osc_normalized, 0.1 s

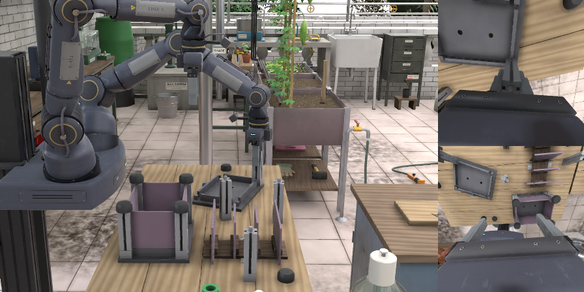R 416 -163 378, 0 0 -100, 0 -100 0, 110. L 617 118 96, 1 0 -100, 37 93 0, 30. Base. Camera 487 -1600 673, 0 96 -29, 100 0 0

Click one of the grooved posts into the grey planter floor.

[-0.002, 0.002, 0.001, 0.000, 0.000, 0.000, -1.00, 0.000, 0.003, 0.007, 0.000, 0.000, 0.000, 0.97, 0.000, 0.000, 0.000]
